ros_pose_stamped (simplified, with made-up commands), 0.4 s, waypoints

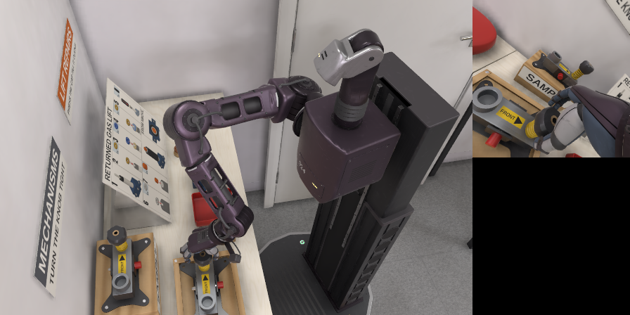R 422 -3 129, -1 -1 -100, 91 -41 0, 59, tips 12 4 105, 20 75 106, 5 75 106, -8 34 55, -18 34 48. Base. Camera 541 494 1190, -25 -57 -78, -91 42 -1
pose: {position: {x: 0.4222, y: -0.0027, z: 0.1290}, orientation: {x: 0.839, y: 0.545, z: -0.005, w: 0.003}}
gripper: {position: 0.0585}
thumb: {thumb_x: 0.0121, thumb_y: 0.0039, thumb_z: 0.1046}
index: {index_x: 0.0198, index_y: 0.0752, index_z: 0.1056}
middle: {middle_x: 0.0053, middle_y: 0.0748, middle_z: 0.1056}
ring: {ring_x: -0.0083, ring_y: 0.0338, ring_z: 0.0552}
little: {little_x: -0.0185, little_y: 0.0335, little_z: 0.0477}
base: {forward: 0.0000, left: 0.0000, turn_left: 0.000}

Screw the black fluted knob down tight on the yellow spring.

pose: {position: {x: 0.4208, y: -0.0015, z: 0.1292}, orientation: {x: 0.558, y: 0.830, z: -0.001, w: 0.002}}
thumb: {thumb_x: 0.0120, thumb_y: 0.0038, thumb_z: 0.1046}
index: {index_x: 0.0199, index_y: 0.0755, index_z: 0.1055}
middle: {middle_x: 0.0049, middle_y: 0.0752, middle_z: 0.1056}
ring: {ring_x: -0.0083, ring_y: 0.0340, ring_z: 0.0551}
little: {little_x: -0.0179, little_y: 0.0330, little_z: 0.0492}
